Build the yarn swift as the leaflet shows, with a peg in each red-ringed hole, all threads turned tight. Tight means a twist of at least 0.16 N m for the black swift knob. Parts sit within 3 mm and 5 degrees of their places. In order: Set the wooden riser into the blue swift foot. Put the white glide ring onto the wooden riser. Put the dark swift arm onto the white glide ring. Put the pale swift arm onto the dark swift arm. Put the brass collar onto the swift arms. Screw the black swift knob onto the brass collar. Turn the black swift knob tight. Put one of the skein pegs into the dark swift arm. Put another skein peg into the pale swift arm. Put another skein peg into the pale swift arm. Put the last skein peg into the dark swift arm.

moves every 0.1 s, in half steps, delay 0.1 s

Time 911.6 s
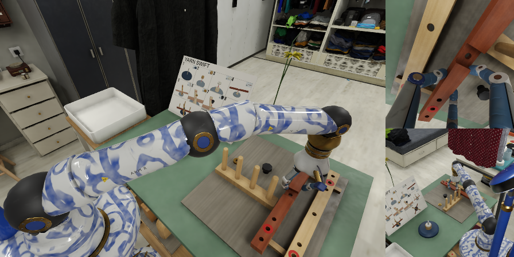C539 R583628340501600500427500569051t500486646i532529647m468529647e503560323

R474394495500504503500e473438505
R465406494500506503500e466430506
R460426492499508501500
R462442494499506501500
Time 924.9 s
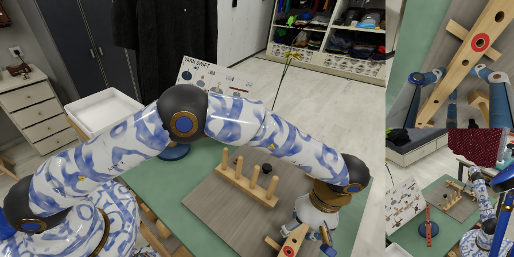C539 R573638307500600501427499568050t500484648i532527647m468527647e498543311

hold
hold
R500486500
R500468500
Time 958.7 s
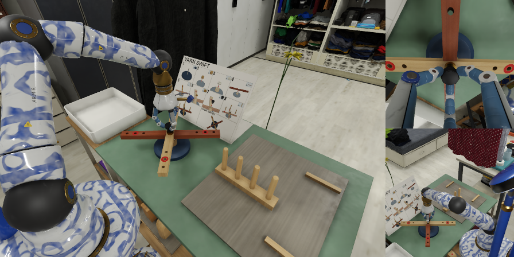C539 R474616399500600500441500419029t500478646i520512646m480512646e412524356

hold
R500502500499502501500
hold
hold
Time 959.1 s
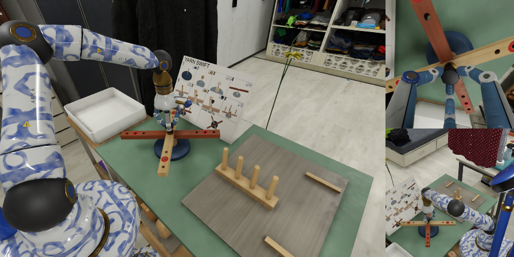C539 R474616399499600500421500439029t500478646i520512646m480512646e410526357

Rt500511495i484492492m514492493
Rt500504499i494497498m505497498
Rt500499500i501500500m499500500
R499502499500496500500t500499500i501501500m499501500
R499502499500490500500t500498500i501501500m499501500
R500502500500476500500t500498500i501501500m498501500e501500499
R500500500500442500500t500495500i504502500m496502500
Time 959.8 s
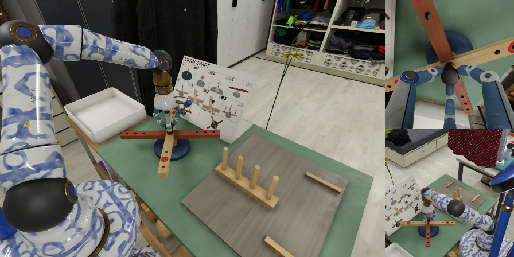C539 R474616399500600500423500436033t500476646i522513646m479513646e410526357

R500498500500410500500t500495500i504502500
R501498499500394500500
R501500499500392500500m498501500
R500500500501392501500
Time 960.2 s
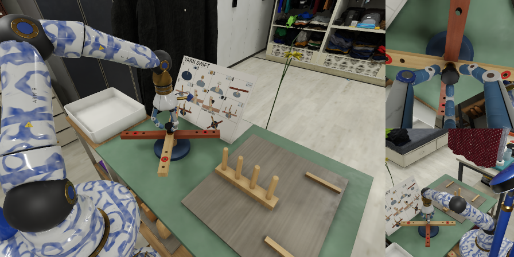C539 R474616399500600500481500402043t500471646i526515646m475515646e415521353

R500498500501392501500
R500498500500392500500
R500500500500392500500e524486487
R500500500501392501500
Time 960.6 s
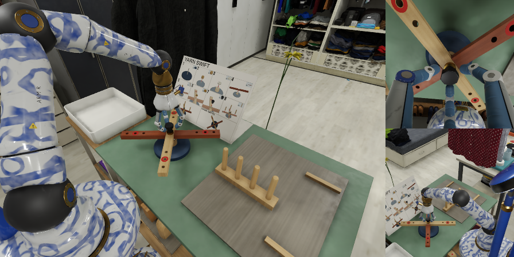C539 R474616399500600500559500419044t500470646i526515646m474515646e422516349

R500500500501392501500
R501498499500392500500
R500498500500392500500
R500498500499392501500
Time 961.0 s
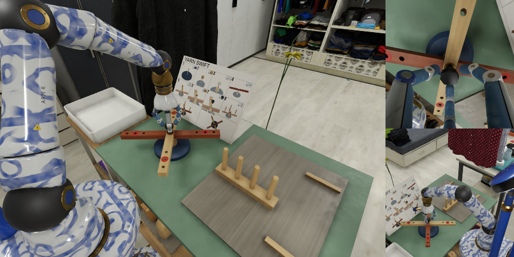C539 R474616399500600500599500487044t500470646i526515646m474515646e427514345

R500500500499392501500
R500500500501394501500e518496490
R500500500501392501500
R500500500500392500500
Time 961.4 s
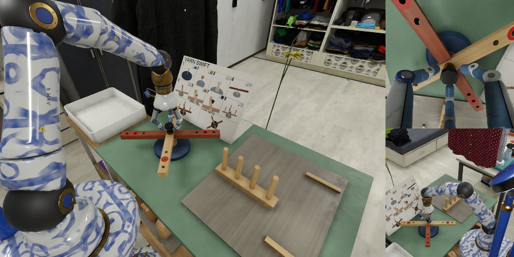C539 R474616399500600500584500555044t500470646i526515646m474515646e431513343

R500498500499392501500
R500498500499392501500
R500500500501392501500
R500500500501392501500
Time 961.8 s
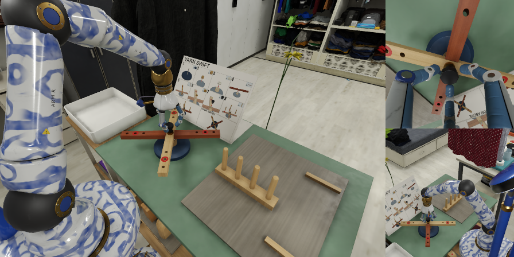C539 R474616399500600500507500600044t500470646i526515646m474515646e437511340

R501500499500392500500
R500500500500392500500
R500500500500392500500e513498496
R500500500500394500500
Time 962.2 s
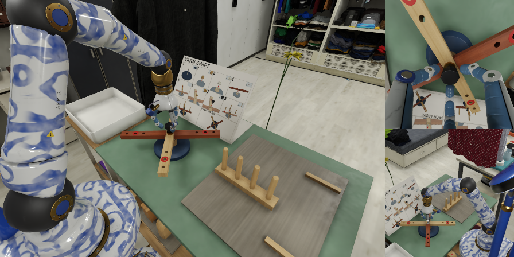C539 R474616399500600500432500574044t500470646i526515646m474515646e441511338

R500500500499392501500
R501498499499392501500
R500500500501392501500
R500500500501392501500
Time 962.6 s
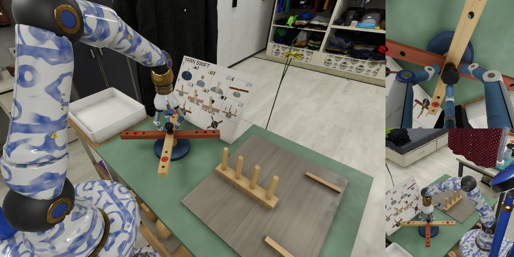C539 R474616399500600499401500512044t500470646i526515646m474515646e444511337

R500500500500392500500
R500500500500392500500
R500498500501400501500
R500498500501438501500e504500496
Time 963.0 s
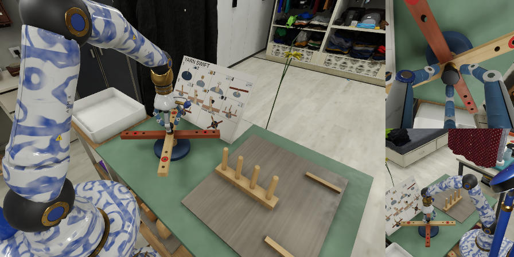C539 R474616399500600499430499429044t500470646i526515646m474515646e449511334

R500500500500478500500
hold
hold
Rt500502500i498499500m502499500
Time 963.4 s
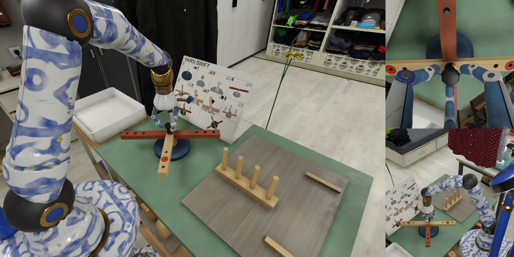C539 R474616399499600500444499417044t500470646i526515646m474515646e449511334

Rt500505500i496498500m504498500
hold
Rt500505500i496498500m504498500
R500500500500502500500t500505500i496498500m503498500
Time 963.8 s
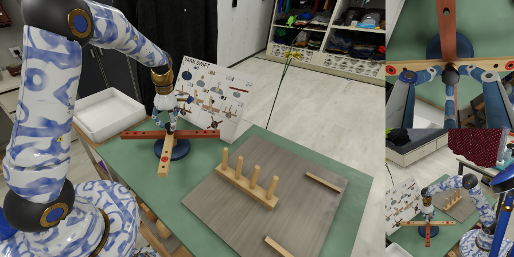C539 R474616399500600500444499417036t500475646i523513646m477513646e449511334

Rt500505500i496498500m503498500
R500500500500508500500t500501500i499499500m500499500
R500500500500520500500t500505498i492495497m507495497
R500500500500554500500t500511495i485491493m515491493
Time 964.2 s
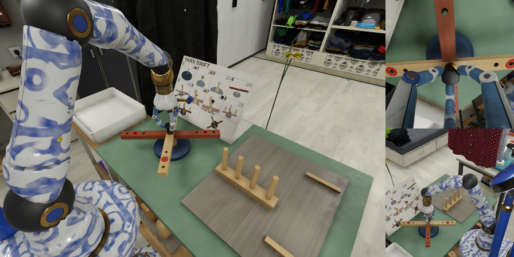C539 R474616399500600500440499420033t500477647i522512647m478513647e448511334

R500500500500588500500t500513494i483491491m516490492
R500500500500606500500t500510495i485493493m513492494
R500498500500608500500t500512495i483493492m514491493
R500498500499608499500t500513494i481492491m516490492
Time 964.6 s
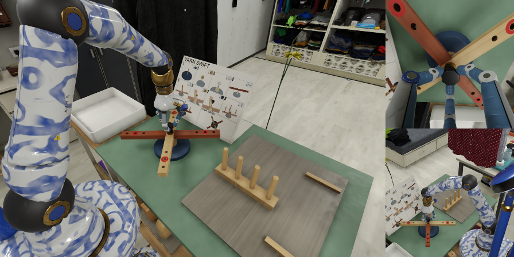C539 R474616399499600500401499483030t500478646i521511646m480512646e445511336

R500498500499608499500t500514494i480492490m517489491
R499498501500610500500
R499498501500610500500
R499498501499608499500e475502512
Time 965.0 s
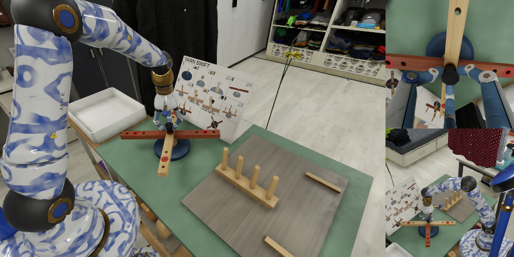C539 R474616399499600500420499560029t500478646i521511646m480512646e442511337

R499500501499608499500
R499498501501608499500
R500498503501608499500
R500500503500608500500
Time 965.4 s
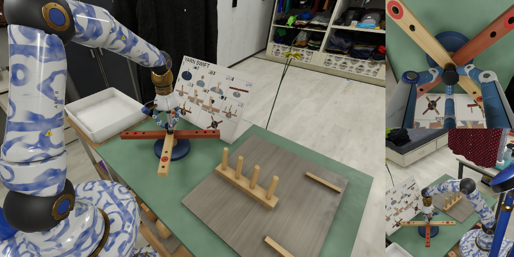C539 R474616399500600500479500598029t500478646i521511646m480511646e438511339

R500498503500610500500
R500498503500610500500
R500500503500608500500e473506516
R501500501499608499500
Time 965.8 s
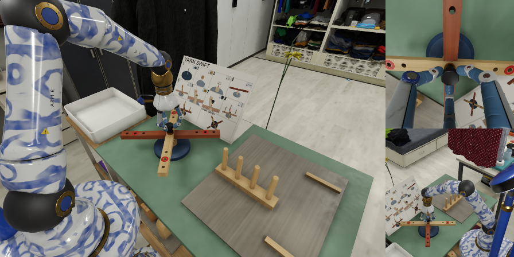C539 R473616399499600500557501582029t500478646i520510646m480511646e434512341

R501498501499608499500i481493491m517491491
R501500501500608500500
R501500501501610499500
R501500501500610497500
